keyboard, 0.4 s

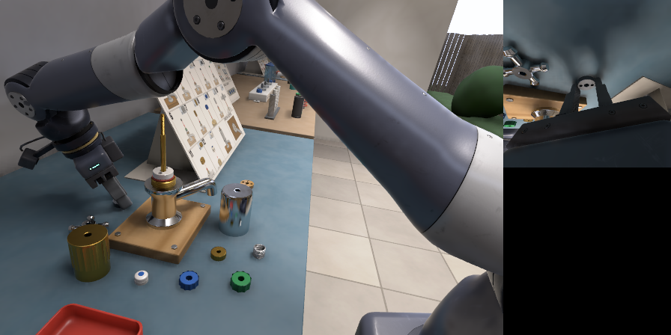R -217 318 503, 36 90 23, -55 0 84, 31. Camera 1194, 4 42 91, 99 -11 0

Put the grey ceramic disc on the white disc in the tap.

> r20 x31
